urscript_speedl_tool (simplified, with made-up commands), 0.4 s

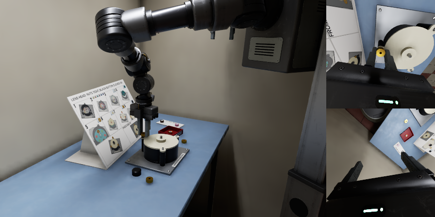R 290 -9 1197, 0 100 0, -88 0 -48, 110. L -72 384 904, 0 100 0, 85 0 -52, 23. Base. Camera 479, 1 29 96, 100 -2 0

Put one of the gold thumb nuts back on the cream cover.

right: speedl(in_tool([0.000, 0.000, 0.000, 0.00, 0.00, 0.00]), a=5)
right: rq_move(0)
left: speedl(in_tool([0.000, -0.001, 0.001, 0.00, 0.00, 1.13]), a=5)
left: rq_move(166)
set_base([0.000, 0.000, 0.000])
